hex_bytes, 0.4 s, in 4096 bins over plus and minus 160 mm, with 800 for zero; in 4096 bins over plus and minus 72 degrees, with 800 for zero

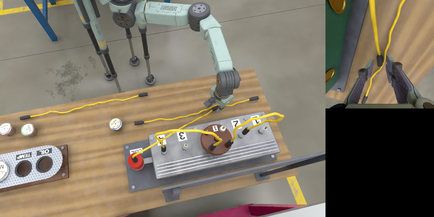R 240 967 415, 4 100 2, -56 0 83, 32. Base. Camera 1022, -1 92 38, 100 1 0

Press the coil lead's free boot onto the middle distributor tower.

7FE7FF92D7FD8207E9BAA800800800
